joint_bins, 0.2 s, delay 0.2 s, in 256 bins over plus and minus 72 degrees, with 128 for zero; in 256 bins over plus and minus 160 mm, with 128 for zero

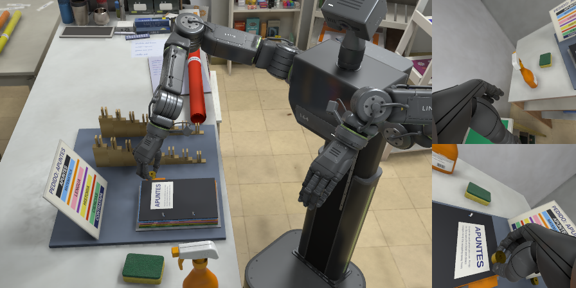R joints 114 53 -121 104 74 -47 49, 576 -226 96, -1 0 -100, 98 19 -1, 14, tips 13 26 104, 20 54 105, 5 52 105, -9 35 47, -18 35 43. L joints -11 130 38 121 105 -64 55, 444 222 306, 0 0 -100, -100 0 0, 81, tips 13 10 103, 18 -89 104, 3 -90 105, -11 -90 102, -24 -88 86. Torso joints 804. Base. Camera 1038 564 990, -50 -56 -66, -75 66 1

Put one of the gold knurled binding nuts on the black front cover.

124 126 132 122 142 130 103 2 128 128 128 128 128 128 128 128 128 128 128 128 128 128 128 128 128 128 128 128 128 128 255 128 128 128 128 128 128 128 128 128 128 128 128 128 128 128 128 128 128 128
